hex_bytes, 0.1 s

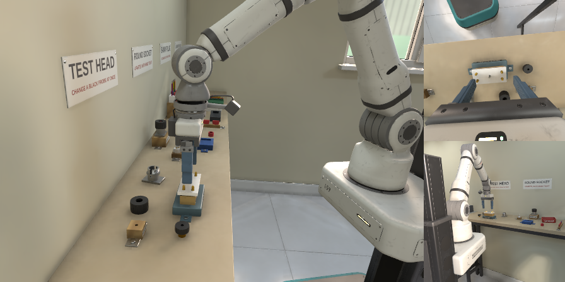R -34 280 575, 1 100 0, -4 0 -100, 84. Base. Camera 378, 2 35 94, 100 -5 0

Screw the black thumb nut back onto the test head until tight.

7FC8E98008008008008F3800800800
